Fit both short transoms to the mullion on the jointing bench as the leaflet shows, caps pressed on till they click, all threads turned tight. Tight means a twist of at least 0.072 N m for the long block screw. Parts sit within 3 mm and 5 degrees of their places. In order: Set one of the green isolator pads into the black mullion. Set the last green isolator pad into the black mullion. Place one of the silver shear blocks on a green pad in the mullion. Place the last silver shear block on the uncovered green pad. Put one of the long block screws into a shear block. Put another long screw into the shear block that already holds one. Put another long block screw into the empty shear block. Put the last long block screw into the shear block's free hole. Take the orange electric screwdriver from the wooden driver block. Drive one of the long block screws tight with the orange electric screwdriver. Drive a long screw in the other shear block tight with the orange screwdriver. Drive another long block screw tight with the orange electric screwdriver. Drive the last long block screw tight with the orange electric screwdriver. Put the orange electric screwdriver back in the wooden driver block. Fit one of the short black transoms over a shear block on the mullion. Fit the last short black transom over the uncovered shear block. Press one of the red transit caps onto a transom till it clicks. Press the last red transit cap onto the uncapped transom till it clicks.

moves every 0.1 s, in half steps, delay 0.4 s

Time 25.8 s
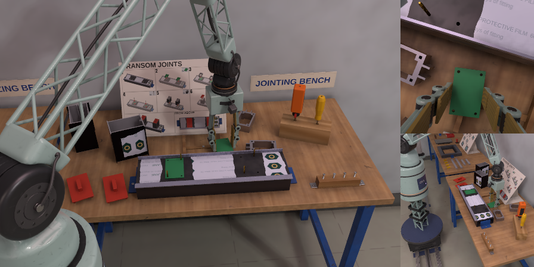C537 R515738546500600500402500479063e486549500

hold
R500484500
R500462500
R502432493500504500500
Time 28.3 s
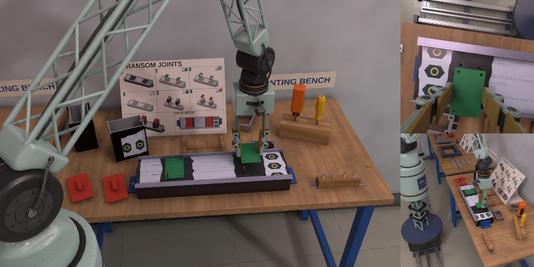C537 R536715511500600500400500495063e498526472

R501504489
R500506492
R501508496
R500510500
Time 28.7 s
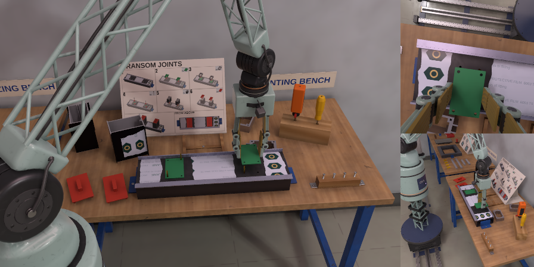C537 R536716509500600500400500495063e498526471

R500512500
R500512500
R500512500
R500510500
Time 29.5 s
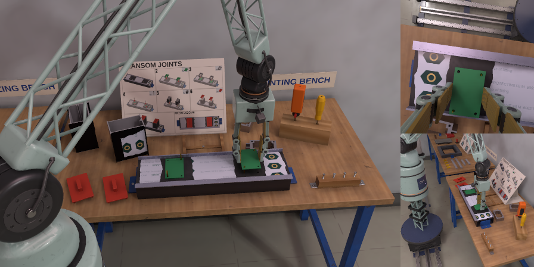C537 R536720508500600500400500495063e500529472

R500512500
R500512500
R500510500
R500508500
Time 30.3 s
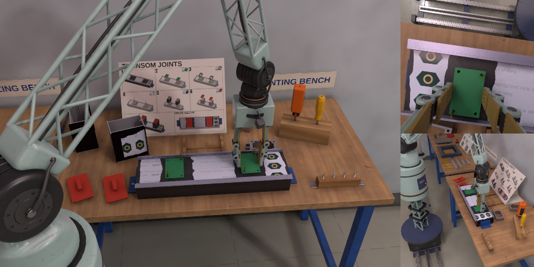C537 R536725508500600500400500495063e502532474

hold
hold
hold
hold
hold
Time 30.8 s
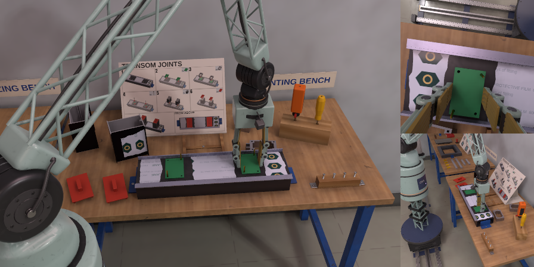C537 R536725508500600500400500495063e502533474

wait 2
R500482500
R501462504500500500506
R502440522500506500500
R502436547500514500500
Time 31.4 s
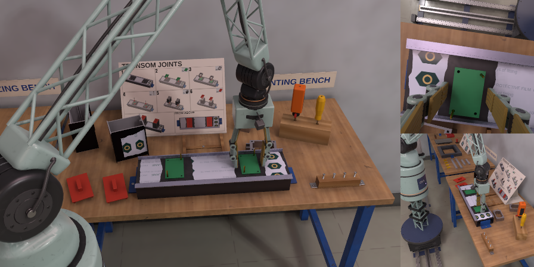C537 R536726508500600500400500495082e502533474

R504454573498516500500
R505480592498514500500
R506502602500512502500
R504506602500512500500
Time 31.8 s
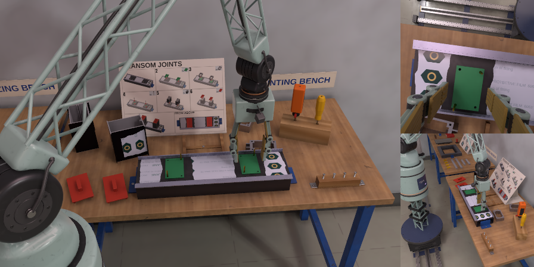C537 R536718510500600500400500497084e499528472

R506506602502514500500
R505508606504514499500
R507508601504514499500
R506508604504512499500
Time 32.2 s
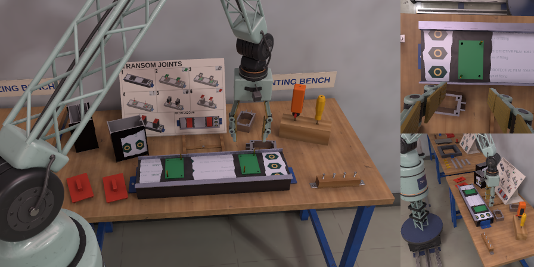C537 R537712531500600499400500509088e493532481

R506510604504512499500
R506506602503514497500
R506508602503514497500
R505514600504512499500
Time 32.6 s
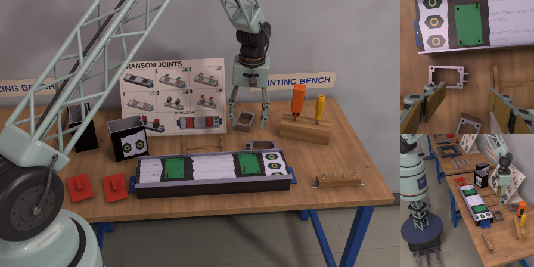C537 R538713550499600498402500518088e492540489

R505528585504512499500
R504540565506510499500
R502538539506506499500
R500528515505504497500
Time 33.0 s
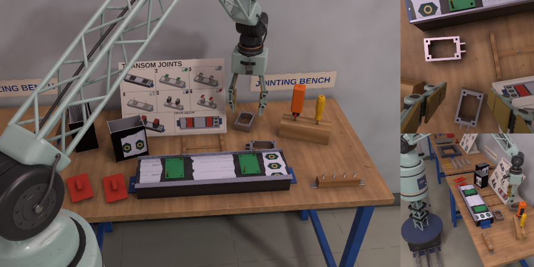C537 R539714572499600498404500528088e490552499

R500516502
hold
hold
hold
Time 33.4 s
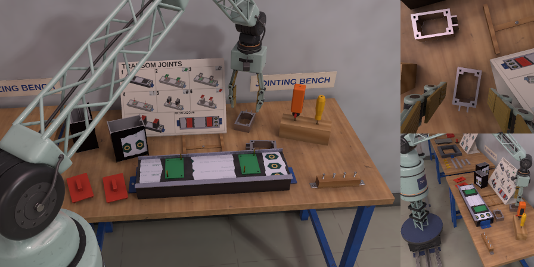C537 R540721587499600498406500535088e490567507

R500512500500500500492
R500526500
R500540500
R500548500
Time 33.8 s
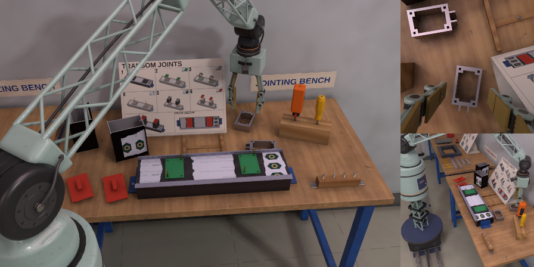C537 R540722587500600500407500536088e489566507

R502548500
R500546500
R500530502
R500520500
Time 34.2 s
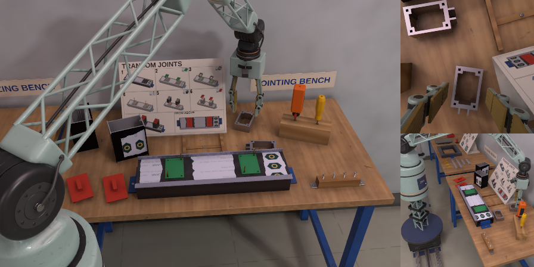C537 R540727587500600500407500536080e490570508

hold
hold
hold
R500500500500500500473
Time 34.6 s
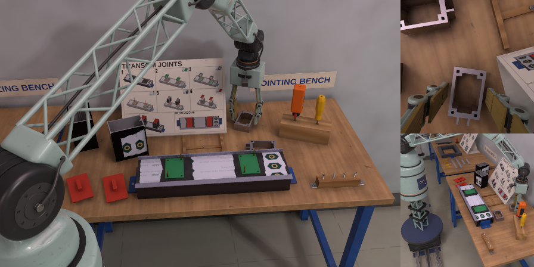C537 R540736587500600500407500536080e491576510

hold
hold
hold
hold
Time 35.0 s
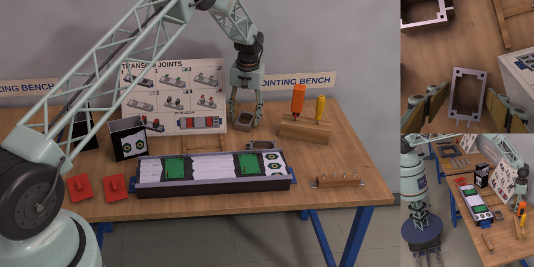C537 R540737587500600500407500536080e492577510

hold
hold
hold
R500482500
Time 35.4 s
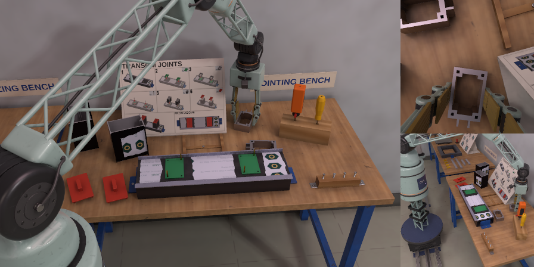C537 R540738587500600500407500536063e492577510

R500458500500506502500
R499422496500532500500
R496400491500560500500
R488392476498568500500
R484400461499566502500
R475432434499566502500
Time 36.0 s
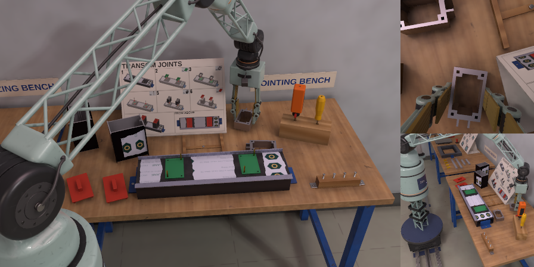C537 R540732586500600500408500540063e491570508

R465460412497566503500
R458484399497564503500
R455494396497564503500
R453498397497564503500
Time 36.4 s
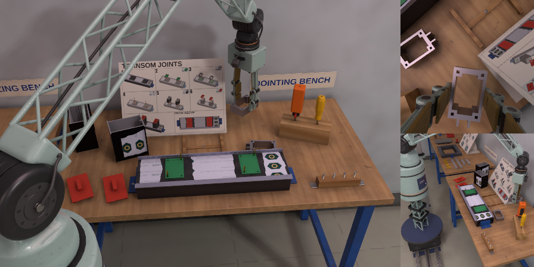C537 R537711580501600501439499579063e486550500

R449498399495564503500
R444498403495564505500
R437500407495566503500
R430500411495564503500
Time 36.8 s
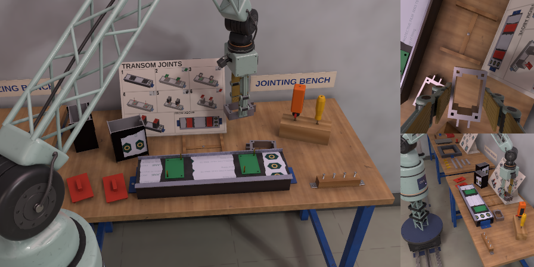C537 R528707559501600502485498599063e483533490

R423498417495564503500
R418498424497564503500
R414498429497564503500
R408500433495564505500
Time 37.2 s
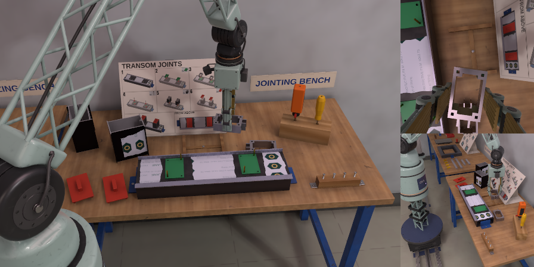C537 R518707540501600502528498596063e480525484

R405500438497564505500
R404500440497564503500
R407500443497564503500
R417510449497558505500
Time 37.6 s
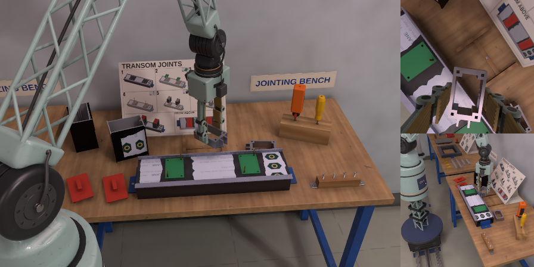C537 R501707523502600502570497572063e472516480

R433520457497548505500
R461526475497530505500
R485524489497514503500
R500516500
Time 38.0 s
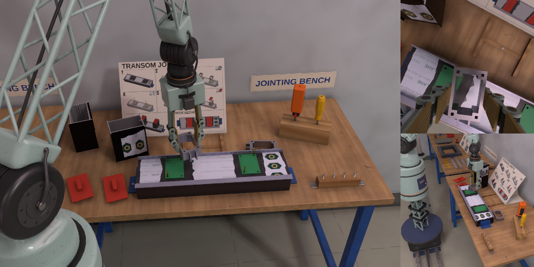C537 R480707510502600501595498530063e462510479

hold
hold
R500498500
hold
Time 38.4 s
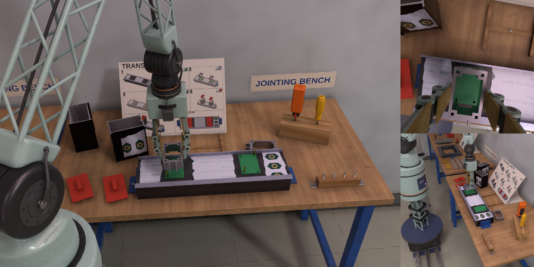C537 R471712504500600500600500505063e460512482

hold
R500500500
R500504500
R500506500
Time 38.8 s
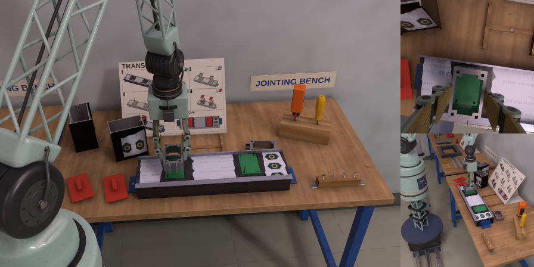C537 R471713504500600500600500505063e460513483

R500508502
R500508500
R500510500
R500510500
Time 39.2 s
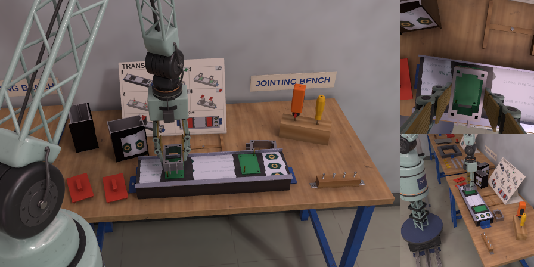C537 R471714504500600500600500505063e461513484

R500510500
R500508500
R500508500
R500508500
